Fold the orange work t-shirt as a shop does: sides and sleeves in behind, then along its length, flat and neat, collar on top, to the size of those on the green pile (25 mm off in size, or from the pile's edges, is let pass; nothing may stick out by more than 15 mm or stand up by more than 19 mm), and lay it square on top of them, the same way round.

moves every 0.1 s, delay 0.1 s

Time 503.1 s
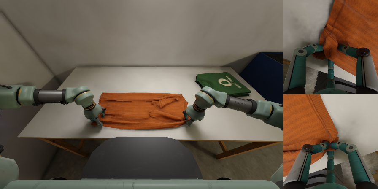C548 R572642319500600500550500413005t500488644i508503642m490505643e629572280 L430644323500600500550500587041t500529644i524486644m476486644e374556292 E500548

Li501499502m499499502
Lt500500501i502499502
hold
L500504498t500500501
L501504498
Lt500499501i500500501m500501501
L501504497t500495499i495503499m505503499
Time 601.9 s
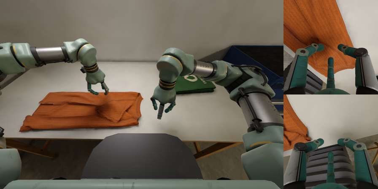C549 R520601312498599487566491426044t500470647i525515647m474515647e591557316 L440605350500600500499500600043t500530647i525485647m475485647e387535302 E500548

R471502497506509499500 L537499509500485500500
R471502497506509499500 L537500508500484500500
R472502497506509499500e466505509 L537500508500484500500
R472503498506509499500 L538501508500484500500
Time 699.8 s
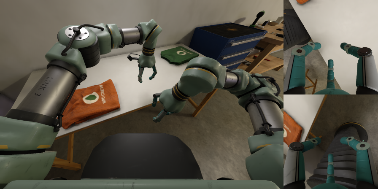C548 R518594308469594513548527416060t500462647i533519647m467519647e600562312 L502592367489599501450494586060t500538647i533481647m467481647e454530323 E500548

hold
hold
hold
hold
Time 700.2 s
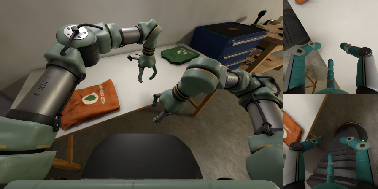C549 R518594306469594513548527416060t500462647i533519647m467519647e600562310 L503592366489599500450495586060t500538647i533481647m467481647e454529321 E500548

hold
hold
hold
hold
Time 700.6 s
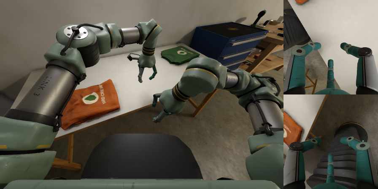C549 R518594307469594513548527416060t500462647i533519647m467519647e600562310 L502592366489599500450495586060t500538647i533481647m467481647e454529321 E500548

hold
E508497
E529489
E552480
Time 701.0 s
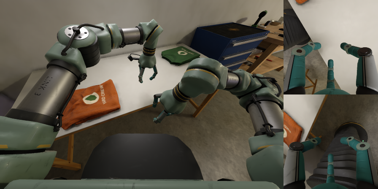C548 R519594306470594513546527416060t500462647i533519647m467519647e601562309 L505592366489599500451494587060t500538647i533481647m467481647e455530322 E501548

E562475
E549480
hold
hold
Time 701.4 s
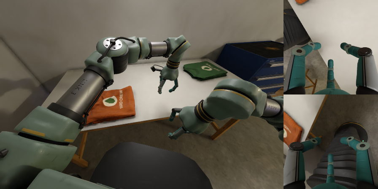C543 R536596299473594520527527407060t500462647i533519647m467519647e616564283 L534594360490599503472495596060t500538647i533481647m467481647e476531328 E514543

hold
hold
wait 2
R495499506499501500500 L493499505500501500500
R490499513498503500500 L488499512501503501500
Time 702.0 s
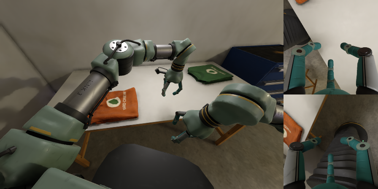C543 R537597298474594520524527407060t500462647i533519647m467519647e617564280 L538594359490599503474494596060t500538647i533481647m467481647e479532328 E515542

R486499519496504500500 L482499518501504501500
R483499523496505500500 L479499521501505501500
R482499524495506501500 L476499522501506501500
R481500525495506501500 L475500522501506502500
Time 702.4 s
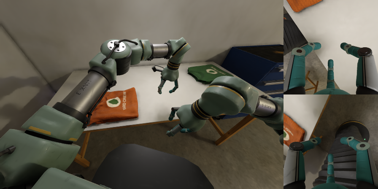C543 R533597304474595518520523405060t500462647i533519647m467519647e613564284 L533594365489599504479494597060t500538647i533481647m467481647e477532329 E515542

R480501526495507501500 L474500522502507502500
R478501527495507501500 L473501522502507502500
R477502528494507501500 L471501522502507502500
R476502528494507500500 L470502521502507502500
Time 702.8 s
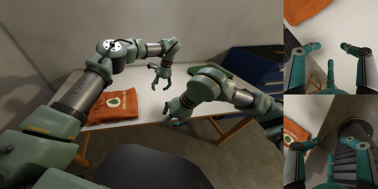C543 R527597313474596513512517402060t500462647i533519647m467519647e607564290 L524595373487599507487492599060t500538647i533481647m467481647e473532331 E515542

R475502527494507500500 L469503520501507502500
R474502527494508501500 L469503518501507502500
R474503526495509501500 L469503516502507502500
R474504525495509500500 L469504514502508502500
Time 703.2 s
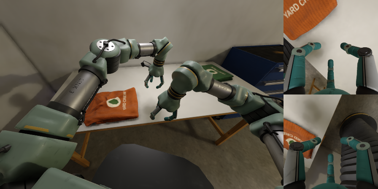C543 R519598322475596508504509401060t500462647i533519647m467519647e598564296 L515596380486599509495490599060t500538647i533481647m467481647e467532332 E515542

R474506523496511499500 L469505511501510502500
R474507522497512498500 L469507510499512501500
R474510521498513497500 L469509508498514500500
R475512520498513497500 L469512507497514499500
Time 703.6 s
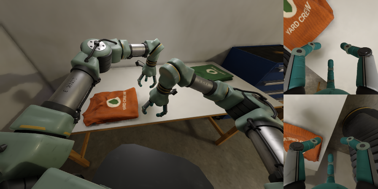C543 R511601330477597506492504400060t500462647i533519647m467519647e588564301 L505598384485598511506489599060t500538647i533481647m467481647e459532334 E515542

R475513518498513497500 L470514506497514499500
R476514516498512497500 L471516504497513499500
R477515515498512497500 L473516503498512499500
R479515513498511498500e470510506 L474516502498511499500
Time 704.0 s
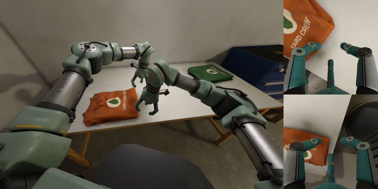C543 R503606336481598506478502403060t500462647i533519647m467519647e577565305 L495603387488599510522493597060t500538647i533481647m467481647e450535335 E515542

R481514512499510498500e472509505 L477515501498511499500
R483513510499509498500e474509504 L480514500498510500500
R487514508499506496500 L486516502500507499500
R491516506499503494500i499499500m502499500 L491519505502503499500t500499500i498501500m501501500
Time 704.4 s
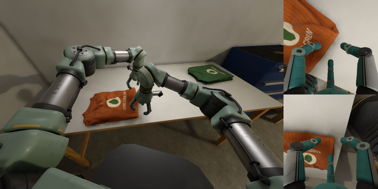C543 R496611341485599506467501406060t500462647i533519647m467519647e568567306 L488609387490599509533495594060t500538647i533481647m467481647e442537335 E515542

R495517503t500504499i495497499m506497498 L496521509t500495499i494504498m505503499
R497517501500501497500t500502500i498499500m502499500 L499521510t500498500i498501500m502501500
R499517499t500503499i496498499m504498499 L501519511t500496499i495503499m504503499
R499516499t500501501i500500501m500500501 L502517511t500501500i501500500m499500500
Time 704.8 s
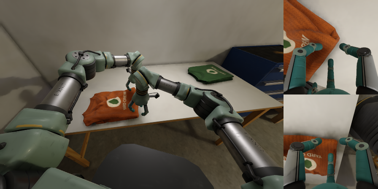C543 R495617342490599505465501406053t500465646i530517646m470517646e563568307 L486616391491599511535493593054t500535646i530483646m470483646e441542336 E515542

R499514498t500502500i497498500m503498500 L501516510t500497499i496503499m504502499
R498513498t500502501i500499501m500500501 L500514510t500499501i500500501m501500501
R498512498t500503499i496497499m504498499 L500513509t500497500i496502500m503502500
R499511498t500500501i499500500m501500500 L501511508t500499501i500499501m500500501
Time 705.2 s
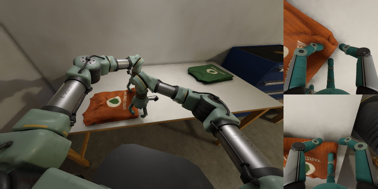C543 R494622342490599505465502406049t500467647i528516647m472516647e562572306 L486621395491599511535493594049t500533646i528484646m472484646e444547337 E515542

R499510498t500501500 L500510505t500497499i496502499m503502499
R500509499m499501500 L500509503t500500501i502499500m499500500
R500508499i501500500 L500508501t500501500
R500507499 L500507500
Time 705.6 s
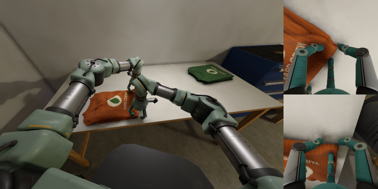C543 R493625342490599505465502406047t500468647i527516646m473516646e561574306 L486625397491599511535493593046t500531647i526485646m473485646e447550337 E515542

L500505498
L500503498i502500501
Rm498501501 Lt500499500i503500501
Rm498501502
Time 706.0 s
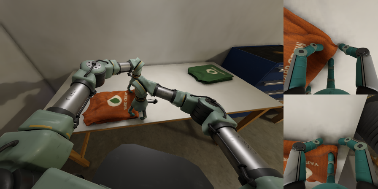C543 R493627342490599506465502406047t500468647i528516646m474515645e561575306 L486626398491599511535493593048t500533646i527484646m472485646e448552337 E515542

hold
Rm497501502
Rt500502499i498499499m501500500 Lt500498500i499501501m502501500
R500501499t500506498i493496498m506497498 L498501499t500495499i494503499m507503499
R499502499t500501500i498499500m502499500 Lt500499500i500500501m501500500
R499501499500500500500t500505499i493496498m508496498 L498501498500500500500t500494498i494504498m507503498
R499501499t500498501i501501501m498501501 L498501498500500501500t500499501i500501502m501500501
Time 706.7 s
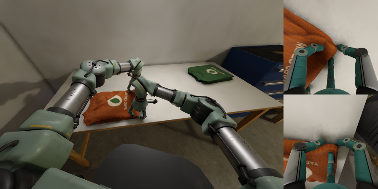C543 R493627342490599506465502406040t500472645i524513645m476514645e561576306 L486627398491599511535493594042t500529646i525485645m475486646e448552337 E515542

R499501499500500501500t500505499i494497498m505497499 Lt500497499i497502499m504502499
R499501499499500501500t500512496i485492494m514492494 L498501498500500502500t500491497i488507496m512507495
R499501498499500502500t500520492i477487488m523487489 L498502498499500502500t500483493i480512490m521512489
R499500498t500518492i478488488m522487488 L498501498499500502500t500483493i479513490m522512489
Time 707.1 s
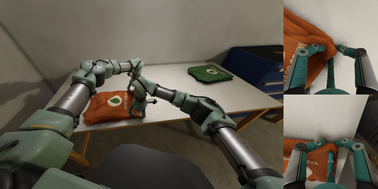C543 R492627342488599505465501406029t500476645i518510644m481511644e560576306 L485627397489599511535493594033t500524645i522487644m479488645e448552337 E515542

R499499498500500502500t500511496i487493494m514492493 L499500498499500502500t500489496m515508493
R499499498500499502500t500505499i492497497m511495496 L499499498500500502500t500493498i488506495m511505496
R499500498500499503500t500503501i495499500m508497498 L498500498500500503500t500495499i490504497m508504497
L498500498500500503500m508504497
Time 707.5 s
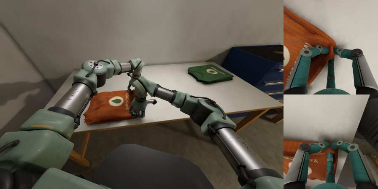C543 R492627342486599505465500406008t500486642i509503640m488505641e561577306 L485627397487599510535495594012t500514642i514493642m489495641e449552337 E515542

R498500498499500503500t500503500i496500500m507498499 L498500498500500503500t500496499i492504497m507503498
L498500498500499503500t500495498i491504496m509503497
R498500498499500503500t500502500i497501500m505499499 L497501498499499503500i491504497m508503497
R498501498499500503500i496500499m506499498 L497501498499499503500t500492497i488506494m512505494
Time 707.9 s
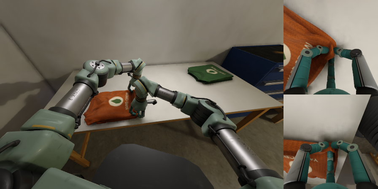C543 R491627342483599504465498406010t500486644i510503642m488505643e561578305 L484627397484598510535496594013t500514643i513493643m488495643e451552337 E515542

R498501498499499503500i496500499m505499498 L497501498499500504500
R498501498499499503500t500506498i492498497m509496496 L497501498500500504500t500487494i482509489m517508490
R498501498500499503500 L497501498500500504500
R497501498500500503500t500511495i486494493m515493492 L496501498499499504500t500485492i479511486m520511487
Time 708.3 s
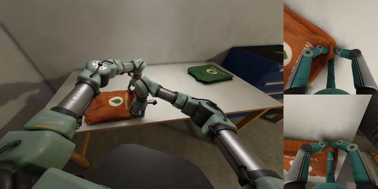C543 R490627342480598504466496406010t500486644i510503643m488505644e562579305 L483627397480598509534498594011t500513643i513494643m489495643e453552337 E515542

R497501498500500504500t500511495i486494492m517492491 L497501498499499504500t500484491i478512485m521511486
R498501498499500503500t500515492i482492488m521490487 L497501498
R499501498i482492488 L497501498500500503500m521511486
R499501498499499501500
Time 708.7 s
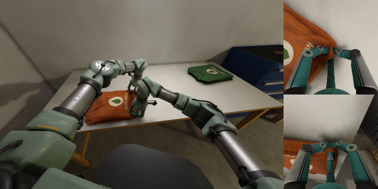C543 R490627342476597504466495406007t500488644i509503643m488505644e563581304 L483627397476597508534500594010t500512643i512494643m490495642e456552337 E515542

Rt500513493i483492489m520490488
hold
Ri483493490m519490488
Rt500516491i479491486m523488484
Rt500517490i478490485m524488483
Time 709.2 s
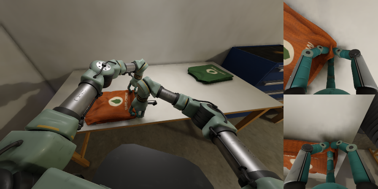C543 R489627342475597503467494406006t500488644i509502643m488505644e563581304 L482627397475596508534501594009t500512643i513494643m490495642e456552337 E515542

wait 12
R500497498 L499497498
R501494498 L499494499
R502491498 L499491499
R503489498t500517490 L499489499
R503488499 L500488499
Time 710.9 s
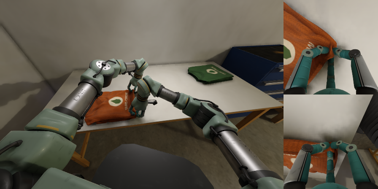C543 R490625341475597503467494406006t500488644i509503643m488505644e564580304 L482626397475596508534501594009t500512643i512494643m490495642e456551336 E515542

R504488499 L501487499
R504488499 L501487499
R504487499m524488483 L501487499
R503487499 L501487499
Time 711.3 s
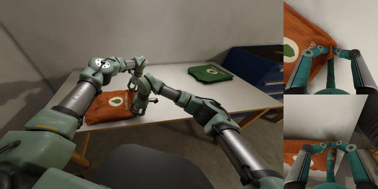C543 R491622341476597503467494406006t500488644i509503643m489505644e565578305 L483622397475596508534501594009t500512643i512494643m490495642e456549336 E515542

R503488498 L501488499
hold
R502495498
L500497498
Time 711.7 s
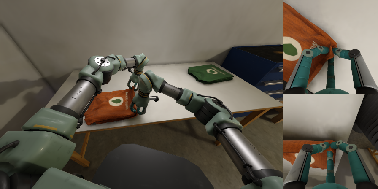C543 R492619341476597503467494406006t500488644i509503643m489504644e565576305 L483619397475596508534501594009t500512643i512494643m490495642e457547336 E515542

hold
hold
R503498500501500501500 L501497499501499500500
R505497502502499501500 L502497500502499499500
R507497503502499502500 L503496502
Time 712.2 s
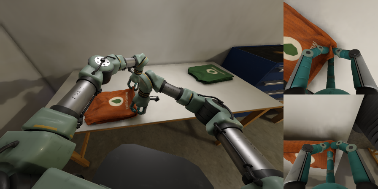C543 R492619342475597503467494406006t500488644i509503643m489504644e566576305 L483619398475596508533501594009t500512643i512494643m490495642e457547336 E515542

R508496504502498502500 L503496502503499498500
R509496505502498503500 L504496503504499498500
R510496505503497503500 L504496503504498498500
R510496506503497503500 L505495504505498498500
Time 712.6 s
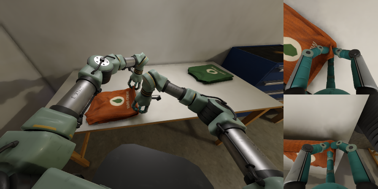C543 R494618344473596504469496405006t500488644i509503643m489504644e568576305 L484618399477597511532497595009t500512643i512494643m491495642e456547336 E515542

R511495506504497503500 L505495505505498497500
R512495507504497503500t500517490 L505494505505498497500
R512495507504497503500 L504494505505498497500
R512495508503496503500 L505494505505498497500
